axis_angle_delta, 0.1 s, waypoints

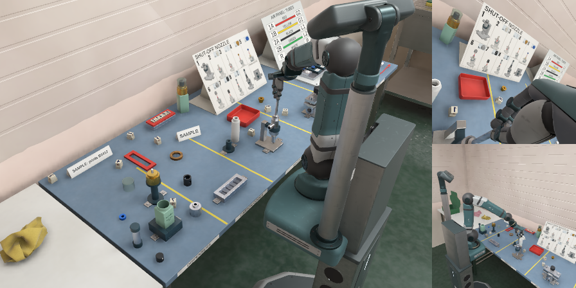R 387 -283 250, 0 0 -100, 73 -68 0, 0, tips 15 40 125, 23 51 125, 7 58 126. Base. Camera -285 953 1058, 50 -63 -60, -78 -62 0

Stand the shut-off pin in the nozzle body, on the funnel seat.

position: 0.0 0.0 -3.6; rotation: -0.68 0.44 -0.58 0.2; thumb: -0.2 0.9 -0.3; index: 0.0 0.0 0.0; middle: -0.1 -0.8 -0.3
base: 0.0 0.0 0.0
